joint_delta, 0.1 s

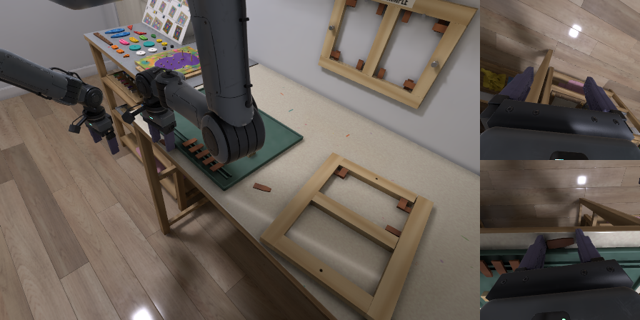R joints -6 20 -68 106 -19 -85 91, 117 2 813, 0 0 -100, 4 100 0, 57. L joints -47 -7 10 97 -4 -49 -9, 61 269 694, 0 0 -100, 0 100 0, 94. Torso joints 570. Base. Camera -306 -559 1395, 61 38 -69, 58 -81 6

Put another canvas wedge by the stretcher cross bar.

R501506497504501509502489 B500500500
